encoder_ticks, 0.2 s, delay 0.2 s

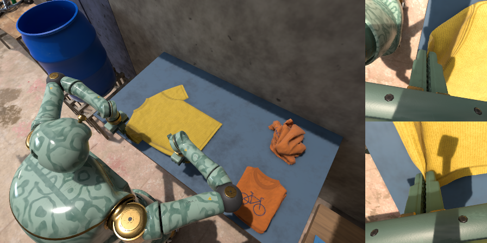R joints 92 43 -96 121 -133 100 -42, 414 -164 53, -1 -1 -100, 100 -1 -1, 3. L joints 104 51 -104 139 113 -97 26, 345 186 96, 0 0 -100, 100 -1 0, 2. Torso joints 266. Base. Camera 164 -438 1020, 38 37 -85, 60 -80 -8
3091,2542,955,3419,540,3191,1565,3,3235,2634,868,3626,3333,939,2348,2,266,0,0,2048

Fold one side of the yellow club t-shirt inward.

3118,2533,966,3381,570,3205,1525,0,3289,2607,904,3502,3445,905,2257,0,266,0,0,2048
